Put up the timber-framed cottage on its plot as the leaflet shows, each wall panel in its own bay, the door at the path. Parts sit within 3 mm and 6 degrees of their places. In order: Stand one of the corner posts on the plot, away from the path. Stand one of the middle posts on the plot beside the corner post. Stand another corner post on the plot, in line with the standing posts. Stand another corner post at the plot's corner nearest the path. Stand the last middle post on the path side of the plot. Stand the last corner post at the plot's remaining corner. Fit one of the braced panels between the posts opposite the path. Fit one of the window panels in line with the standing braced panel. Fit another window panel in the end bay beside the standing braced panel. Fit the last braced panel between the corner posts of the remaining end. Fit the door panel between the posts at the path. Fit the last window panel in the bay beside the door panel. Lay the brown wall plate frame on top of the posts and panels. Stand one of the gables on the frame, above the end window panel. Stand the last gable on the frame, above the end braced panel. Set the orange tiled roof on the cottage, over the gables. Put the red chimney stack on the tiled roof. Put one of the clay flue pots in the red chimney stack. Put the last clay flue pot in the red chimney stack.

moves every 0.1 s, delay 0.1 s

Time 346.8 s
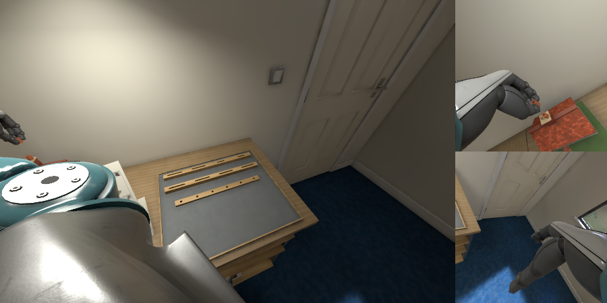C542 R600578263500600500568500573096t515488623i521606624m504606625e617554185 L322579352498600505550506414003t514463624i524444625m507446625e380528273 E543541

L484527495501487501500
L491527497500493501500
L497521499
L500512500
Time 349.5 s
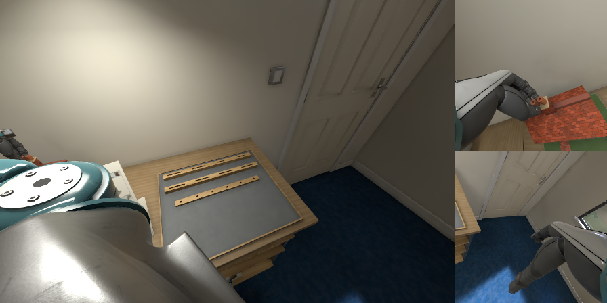C542 R600578263500600500568500573096t515488623i521606624m504606625e617554185 L315596349496600506565507424010t515467624i525441626m507443625e379535275 E543541

Li499494500m500492500
hold
L500496500m500501500
L500488500m500501500
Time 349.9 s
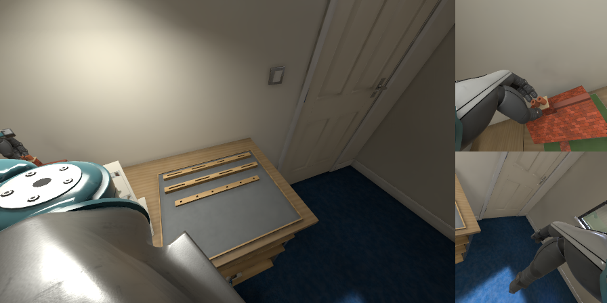C542 R600578263500600500568500573096t515488623i521606624m504606625e617554185 L315596349496600506565507424024t515472624i524433625m507433625e379535275 E543541

L500479500
L501472499
L507470496e503476491
L517470492
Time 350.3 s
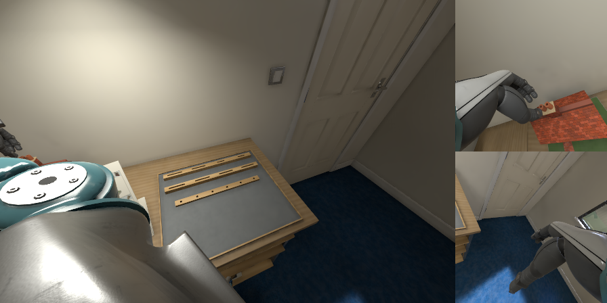C542 R600578263500600500568500573096t515488623i521606624m504606625e617554185 L315587349496600506565507424024t515473624i524433626m507433625e380531275 E543541

L526472489
L530474487501500500500e513459475
L529479489500501499500e521447493
L521486492500501499500e527443515
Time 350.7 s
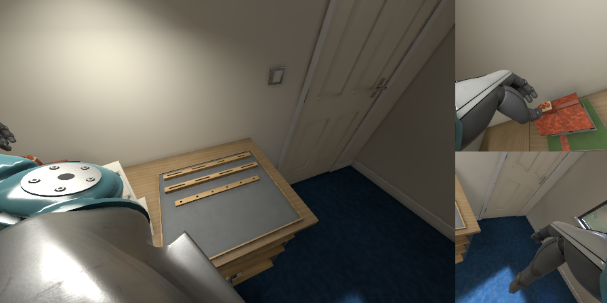C542 R600578263500600500568500573096t515488623i521606624m504606625e617554185 L326575344495600506565508424024t515473624i524433626m507433625e384516266 E543541

L513491495e528453526
L505494496500499500500e519474519
Le507491507
hold
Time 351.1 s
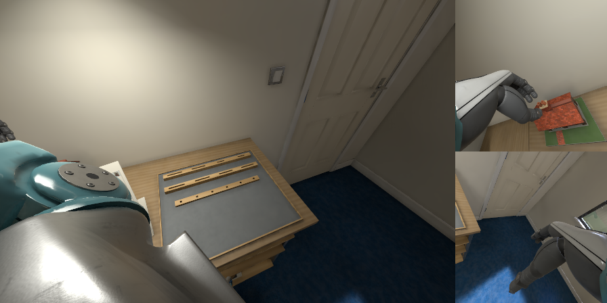C542 R600578263500600500568500573096t515488623i521606624m504606625e617554185 L331572342495600506565507424024t515473624i524433626m507433625e394496273 E543541

L499500500
hold
hold
hold
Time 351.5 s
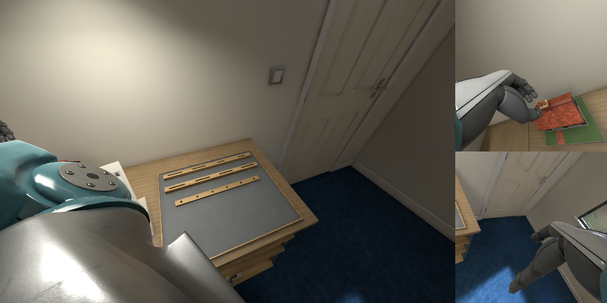C542 R600578263500600500568500573096t515488623i521606624m504606625e617554185 L331572342496600506565507424024t515473624i524433626m507433625e394496273 E543541

hold
hold
hold
hold
